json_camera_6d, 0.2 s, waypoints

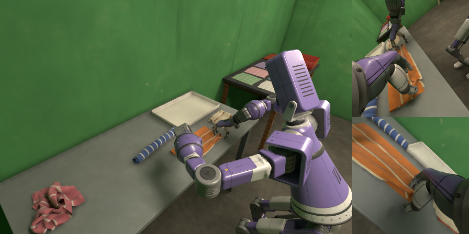R 291 121 1363, -5 82 57, -84 -34 42, 56, tips 15 12 124, 21 82 125, 4 84 125, -13 82 122. L 104 196 1143, -5 83 56, -66 39 -64, 51, tips 15 -14 124, 21 -80 125, 4 -80 125, -12 -81 122. Base. Camera 1702, 5 -83 -56
{"right": {"position": [0.291, 0.121, 1.363], "rotation": [-0.538, 0.457, -0.708, -0.842, -0.339, 0.421], "gripper": 0.056, "thumb": [0.015, 0.012, 0.124], "index": [0.021, 0.082, 0.125], "middle": [0.004, 0.084, 0.125], "ring": [-0.013, 0.082, 0.122]}, "left": {"position": [0.104, 0.196, 1.143], "rotation": [0.752, 0.398, -0.525, -0.658, 0.394, -0.642], "gripper": 0.051, "thumb": [0.015, -0.014, 0.124], "index": [0.021, -0.080, 0.125], "middle": [0.004, -0.080, 0.125], "ring": [-0.012, -0.081, 0.122]}, "base": [0.000, 0.000, 0.000]}

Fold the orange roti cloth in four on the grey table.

{"right": {"position": [0.291, 0.119, 1.362], "rotation": [-0.530, 0.454, -0.716, -0.846, -0.331, 0.417], "gripper": 0.051, "thumb": [0.015, 0.018, 0.124], "index": [0.021, 0.079, 0.125], "middle": [0.004, 0.083, 0.125], "ring": [-0.013, 0.078, 0.122]}, "left": {"position": [0.104, 0.196, 1.143], "rotation": [0.752, 0.398, -0.525, -0.658, 0.394, -0.642], "gripper": 0.052, "thumb": [0.015, -0.014, 0.124], "index": [0.021, -0.080, 0.125], "middle": [0.004, -0.081, 0.125], "ring": [-0.012, -0.081, 0.122]}, "base": [0.000, 0.000, 0.000]}
